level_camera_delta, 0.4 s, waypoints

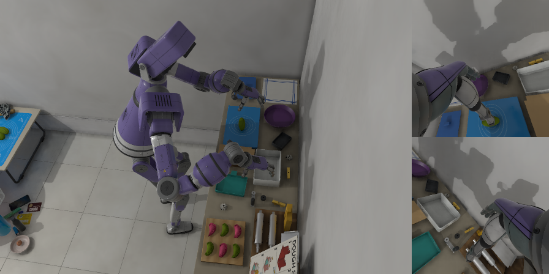R 149 1367 892, 0 100 0, 98 0 19, 96, tips 15 -12 123, 21 106 124, 4 106 125, -13 107 122. L 154 1373 1288, 0 100 0, -98 0 -19, 96, tips 15 12 123, 21 -106 124, 4 -106 125, -13 -107 122. Base. Camera 1631, -4 78 63, 100 5 0

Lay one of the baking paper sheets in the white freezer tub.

R500500500 L500500500 B511471500
